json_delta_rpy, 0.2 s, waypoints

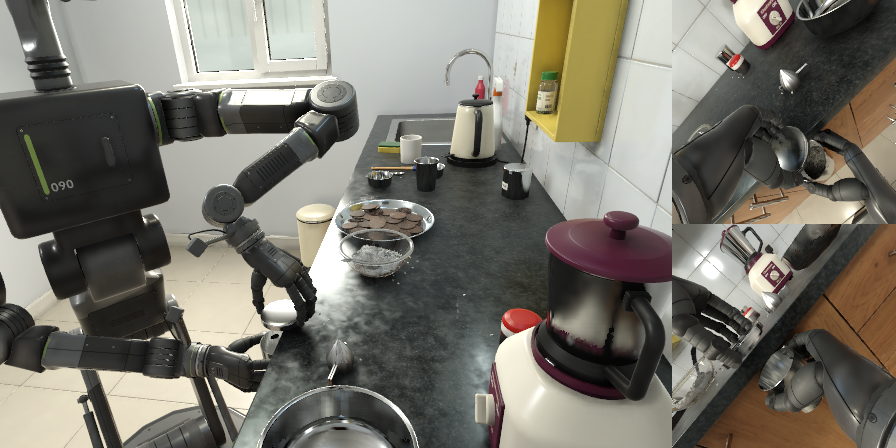R 368 217 853, 3 100 -9, 100 -3 0, 68, tips 15 6 124, 21 88 125, 4 89 125, -12 90 122, -28 89 109. L 375 223 934, -1 0 -100, -85 -53 1, 72, tips 15 -2 124, 22 -89 125, 4 -89 125, -13 -82 121, -28 -84 109. Camera 980 -40 1410, -76 50 -42, 57 82 -6

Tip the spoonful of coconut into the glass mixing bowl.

{"right": {"position": {"x": -5.8, "y": 6.5, "z": 0.9}, "grip": 0.56, "thumb": {"thumb_x": 1.2, "thumb_y": 21.8, "thumb_z": -1.9}, "index": {"index_x": -0.3, "index_y": -12.0, "index_z": 0.0}, "middle": {"middle_x": -0.1, "middle_y": -6.1, "middle_z": -0.2}, "ring": {"ring_x": -0.2, "ring_y": -3.5, "ring_z": 0.1}, "little": {"little_x": 0.0, "little_y": 0.1, "little_z": 0.3}}, "left": {"position": {"x": 25.2, "y": 39.3, "z": 0.9}, "rotation": {"roll": -0.4, "pitch": -0.5, "yaw": 0.8}, "grip": 0.59, "thumb": {"thumb_x": 1.4, "thumb_y": -31.3, "thumb_z": -2.2}, "index": {"index_x": -0.9, "index_y": 17.9, "index_z": -1.0}, "middle": {"middle_x": -0.4, "middle_y": 8.8, "middle_z": -0.7}, "ring": {"ring_x": 0.1, "ring_y": 3.4, "ring_z": -0.7}}}
